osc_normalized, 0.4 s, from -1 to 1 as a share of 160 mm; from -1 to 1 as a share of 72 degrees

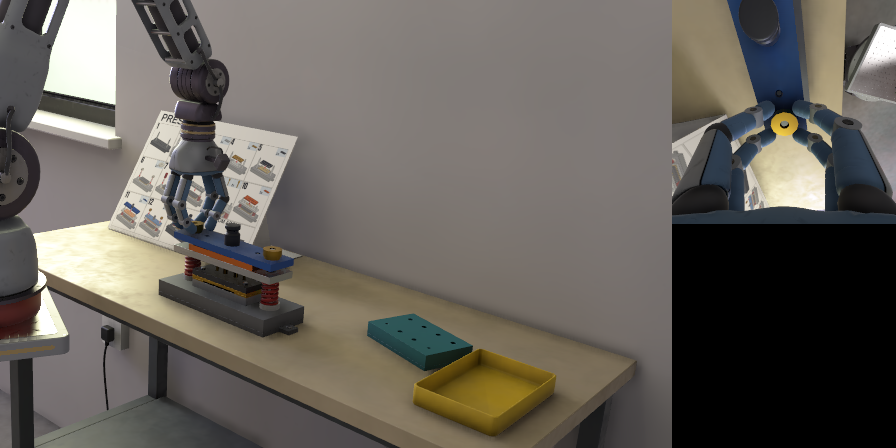R 654 173 936, 0 -1 -100, -97 -26 0, 19, tips 19 -17 146, 18 18 147, -18 18 146, -18 -18 146. Camera 214 -1160 1308, 46 85 -25, 89 -46 8

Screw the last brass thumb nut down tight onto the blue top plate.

[0.005, -0.001, -0.006, 0.000, 0.000, 0.000, 0.86, 0.000, 0.031, 0.000, 0.000, -0.038, 0.002, 0.000, -0.031, 0.000, 0.000, 0.026, 0.000]
